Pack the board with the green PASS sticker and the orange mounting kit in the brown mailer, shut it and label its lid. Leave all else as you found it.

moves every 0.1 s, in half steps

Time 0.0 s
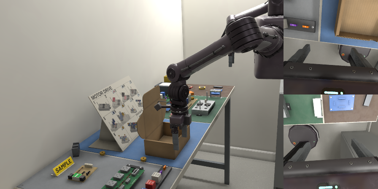C516 R646597724500600500540500592110e705500686 L531629511500600500540500592110e580521470

R502498499 L502498499
R502500499
R499504503501504502500
R496510509500510504500e504520510
R492516517500514507500e508536516
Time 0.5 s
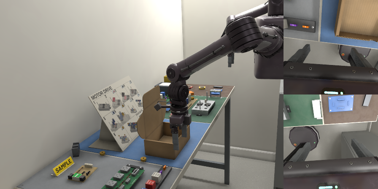C516 R646598725499600500543501590110e706502687 L531629511500600500540500592110e580521470

R486522523501520509500e508546521
R479530527502524511500e504556526
R473538529500528512500e499566529
R464546530497530511500e491574531
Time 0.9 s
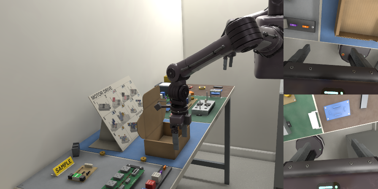C516 R641605731491600501558504581110e707514692 L531629511500600500540500592110e580521470

R453550527499532510500e482580532
R443552522498532508500e469586534
R431552518500530507500e455582533
R421548514500528504500
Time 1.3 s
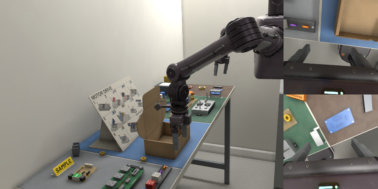C516 R630615736485599502574510567110e701531699 L531629511500600500540500592110e580521470

R413542508502526503500
R405532503504522502500e419558525
R402520502506520499500e410540519
R398504503511518498500e404528513
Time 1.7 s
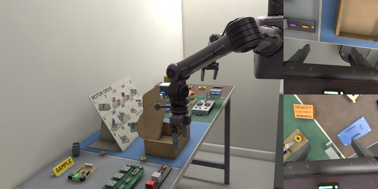C516 R607624738485599507586509550110e684544705 L531629511500600500540500592110e580521470

R403494500513514499500e405520507
R409484498514512500500e414508502
R420474501514510500500e421502498
R432470500514508500500e424494496
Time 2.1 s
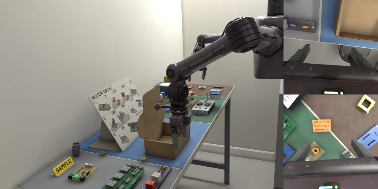C516 R586622739487597518591504542110e665546705 L531629511500600500540500592110e580521470

R442470501514508500500e435488494
R454472503513506501500
R469478500510504501500
R486486500
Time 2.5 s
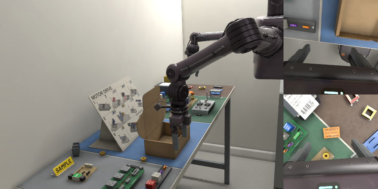C516 R575616739488595528593500538110e655544704 L531629511500600500540500592110e580521470

hold
R502498499
hold
hold
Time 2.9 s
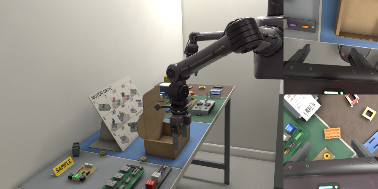C516 R574615739488595528593500538110e654544704 L531629511500600500540500592110e580522470

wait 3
R503498498
hold
hold
R505520504500500500490
R505544508
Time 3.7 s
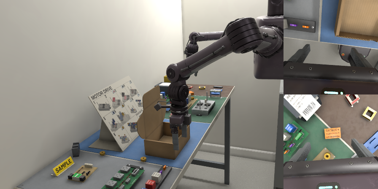C516 R574617739488595528593500538110e654544704 L531629511500600500540500592110e580521470

R506566513
R505576516
R505566508
R504546502503500501500
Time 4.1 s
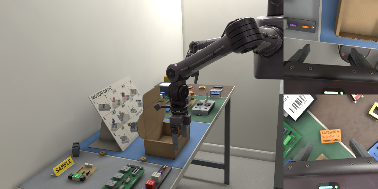C516 R575632742489595528593500538100e653550703 L531629511500600500540500592110e580521470

R502522499
hold
hold
R504498500
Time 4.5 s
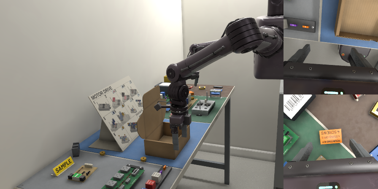C516 R575635742489595529593500538100e653551703 L531629511500600500540500592110e580521470

R503502501498500501492
R500520504e481500496
R497538511e473510491
R495546515500502500500
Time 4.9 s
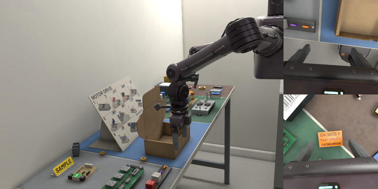C516 R574641744489595528593500537092e651552702 L531629511500600500540500592110e580521470

R496550512
R497540511
R500526507
R501512502
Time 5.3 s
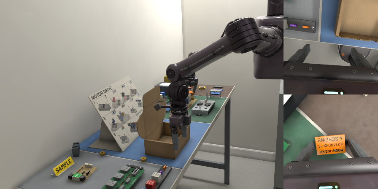C516 R573649746489595528593500537092e646556699 L531629511500600500540500592110e580521470

R502502499
hold
hold
R502498499500500500497
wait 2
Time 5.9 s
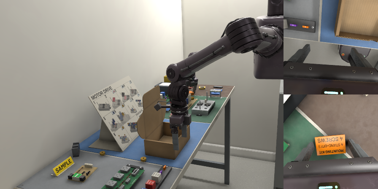C516 R573650747489595528593500537092e645556699 L531629511500600500540500592110e580521470

hold
R503498498501500502497
hold
R503498501500500500497
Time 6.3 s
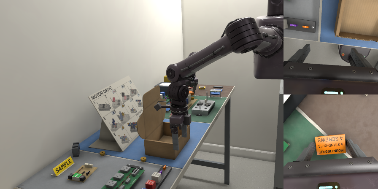C516 R573650746488595529593500537086e646556699 L531629511500600500540500592110e580521470

hold
R502498499500500500497
hold
R503498498500500500497
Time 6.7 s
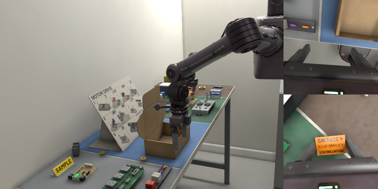C516 R573650747488595529593500537080e646556699 L531629511500600500540500592110e580521470

hold
R503498498500500500497
hold
R502498499500500500497
hold
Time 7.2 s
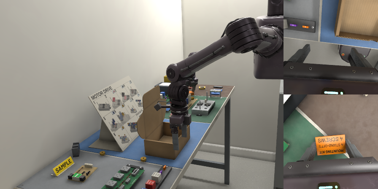C516 R573650747489595529593500537074e646556699 L531629511500600500540500592110e580521470

R502494499
R502476499
R502452499
R503424498
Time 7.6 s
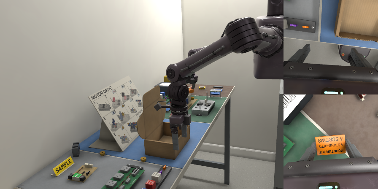C516 R573644747489595529593500537074e647554700 L531629511500600500540500592110e580521470

R506406499
R502396496498496501500
R500398488498492501500e508458509
R496414474500480500500
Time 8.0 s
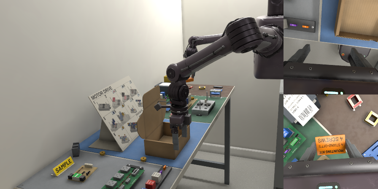C516 R573620745486595528591501542074e652546703 L531629511500600500540500592110e580521470

R493434462502470499500
R490456454500464500500
R490474454500464500500
R493486455500464500500
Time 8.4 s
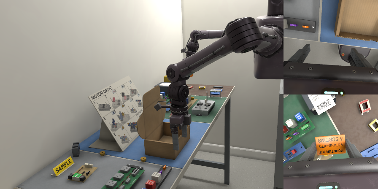C516 R571612736481595524579500562074e657542705 L531629511500600500540500592110e580521470

R492492453500464500500
R492496453500464500500
R492496453500464500500
R492496453500464500500
